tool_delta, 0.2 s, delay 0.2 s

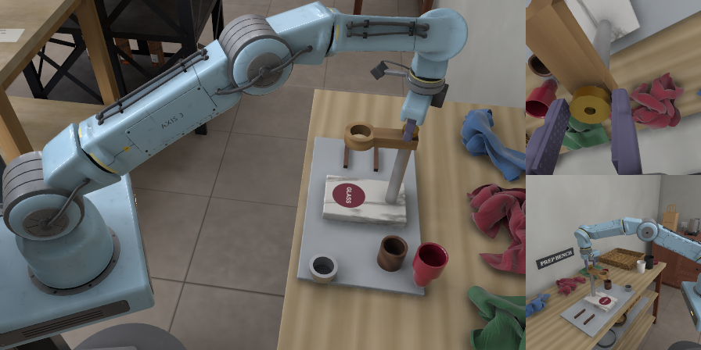R 295 633 737, 0 100 -1, 42 1 91, 38. Base. Camera 890, 0 73 68, 100 1 0

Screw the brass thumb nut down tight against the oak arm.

R514492499499499398500 B500500500
